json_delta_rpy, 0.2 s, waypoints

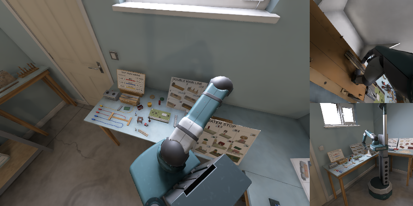R 179 -424 78, 23 18 -96, -60 80 0, 16, tips 22 25 106, 18 67 108, 6 45 63. Base. Camera 4 133 858, 53 -34 -78, -54 -84 0

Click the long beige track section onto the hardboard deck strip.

{"arm": {"position": {"x": 0.1, "y": 0.1, "z": 0.4}, "rotation": {"roll": 0.2, "pitch": -0.1, "yaw": 0.0}, "grip": 0.28, "thumb": {"thumb_x": -2.0, "thumb_y": -8.0, "thumb_z": 0.5}, "index": {"index_x": -1.5, "index_y": 9.4, "index_z": 1.0}, "middle": {"middle_x": 0.0, "middle_y": -1.0, "middle_z": 5.0}}}
